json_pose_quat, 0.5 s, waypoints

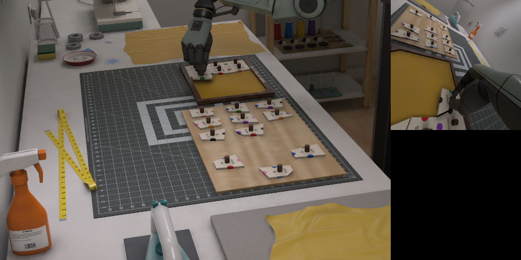R 434 -462 47, 0 0 -100, 93 37 0, 0, tips 20 43 148, 22 69 149, 8 54 76, -13 52 67. Base. Camera 1790 1010 795, -60 -67 -44, -73 68 -5
{"arm": {"position": [0.434, -0.462, 0.047], "rotation": [0.001, 0.560, 0.828, 0.001], "gripper": 0.000, "thumb": [0.020, 0.043, 0.148], "index": [0.022, 0.069, 0.149], "middle": [0.008, 0.054, 0.076], "ring": [-0.013, 0.052, 0.067]}, "base": [0.000, 0.000, 0.000]}

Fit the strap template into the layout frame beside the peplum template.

{"arm": {"position": [0.435, -0.462, 0.038], "rotation": [0.001, 0.556, 0.831, 0.001], "thumb": [0.021, 0.050, 0.146], "index": [0.023, 0.062, 0.147]}}
